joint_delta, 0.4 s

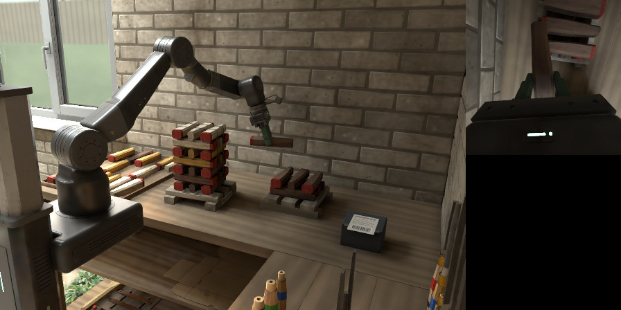R joints 13 61 46 -19 64 70, 737 -291 221, 8 -33 -94, -97 -25 0, 39. Torso joints 517. Base. Camera -689 -893 625, 84 45 -29, 48 -88 1

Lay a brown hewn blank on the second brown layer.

R565600354500550504487 B500500500
